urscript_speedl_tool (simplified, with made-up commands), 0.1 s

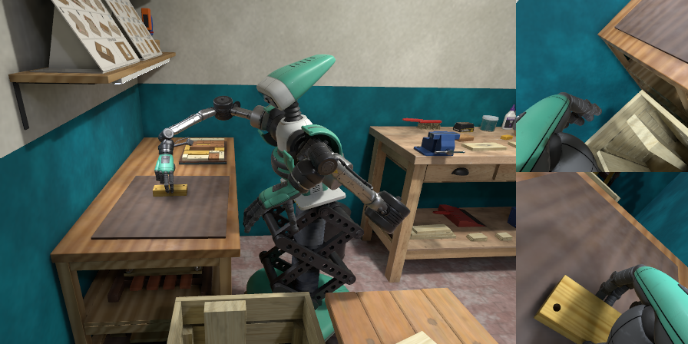R -357 608 1290, 1 100 1, 13 1 -99, 50, tips 15 14 124, 23 79 125, 7 79 125, -10 40 62, -21 40 57. L 47 449 735, -2 100 0, 100 2 -8, 96, tips 15 12 123, 21 -106 124, 4 -106 125, -13 -107 122, -28 -104 102. Base. Camera 649, 1 38 92, 100 -3 0

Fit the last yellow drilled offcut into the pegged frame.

right: speedl(in_tool([0.000, 0.000, -0.058, 0.00, 0.00, 0.00]), a=5)
right: rq_move(163)
right: set_thumb([0.000, 0.000, 0.000])
right: set_index([0.000, 0.000, 0.000])
right: set_middle([0.000, 0.000, 0.000])
right: set_ring([0.000, 0.000, 0.000])
right: set_little([0.000, 0.000, 0.000])
left: speedl(in_tool([0.000, 0.000, 0.000, 0.00, 0.00, 0.00]), a=5)
left: rq_move(0)
left: set_thumb([0.000, 0.000, 0.000])
left: set_index([0.000, 0.000, 0.000])
left: set_middle([0.000, 0.000, 0.000])
left: set_ring([0.000, 0.000, 0.000])
left: set_little([0.000, 0.000, 0.000])
set_base([0.000, 0.000, 0.00])
